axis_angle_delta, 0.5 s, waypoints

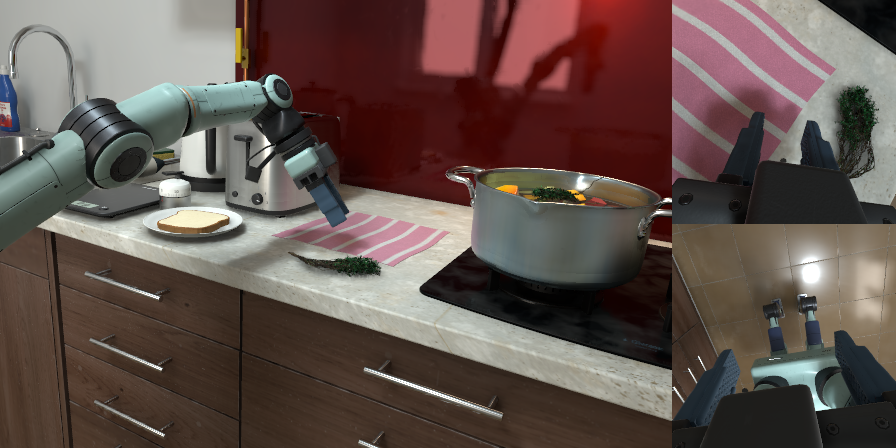R 297 3 235, 0 0 -100, 0 -100 0, 94. L 162 782 65, 51 24 -83, 42 -91 0, 38. Camera 634 -55 328, -47 83 -28, 86 51 5

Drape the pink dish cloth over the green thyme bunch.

right position: 0.0 0.0 0.0
left position: 0.5 2.5 -4.8; rotation: 0.06 0.02 1.00 1.6
